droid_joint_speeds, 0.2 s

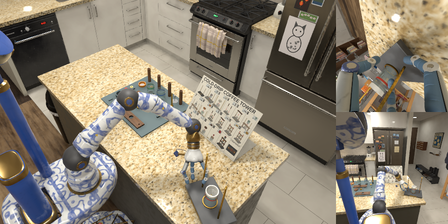R joints 2 50 -36 85 -14 60 -13, 445 -348 76, -40 -49 -78, 92 -23 -33, 66, tips 0 -38 146, 33 19 146, -42 22 147. Torso joints 590. Base. Camera -108 -797 1163, 48 55 -68, 75 -66 0

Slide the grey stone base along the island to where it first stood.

[-0.12, -0.07, -0.02, 0.15, -0.02, -0.02, 0.09, 0.65, 0.000, 0.000, 0.000, 0.000, 0.000, 0.000, 0.018, -0.005, -0.005, 0.000, 0.000, 0.000, 0.00]
